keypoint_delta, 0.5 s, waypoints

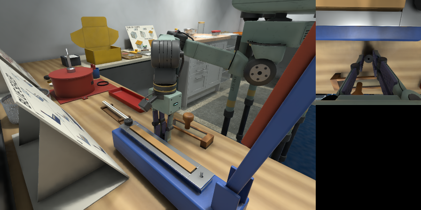R 19 329 446, 0 100 0, -68 0 74, 23. Base. Camera 1161, 0 46 89, 100 0 0

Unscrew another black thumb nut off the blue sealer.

R501509500509499489491499510 B500500500
